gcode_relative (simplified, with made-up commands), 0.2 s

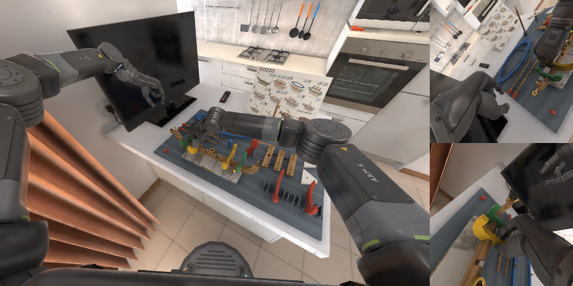R 543 104 990, 21 -9 -97, 50 87 3, 6, tips 15 37 125, 24 56 126, 6 58 125, -10 43 56, -22 42 51. L 636 294 1133, 0 -1 -100, -60 80 -1, 13, tips 15 -27 124, 16 -67 126, 6 -43 74, -10 -40 66, -22 -39 60. Base. Head 3 47. Camera 74 6 1485, 68 3 -73, 5 -100 0

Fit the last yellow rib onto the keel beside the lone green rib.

T1 G91 G1 X0.0 Y0.0 Z0.0 A0.0 B0.0 C0.0 S0.0
T1 M100 (thumb) -1.0 -7.9 2.1
T1 M100 (index) 1.5 4.9 1.3
T1 M100 (middle) 0.2 2.3 0.3
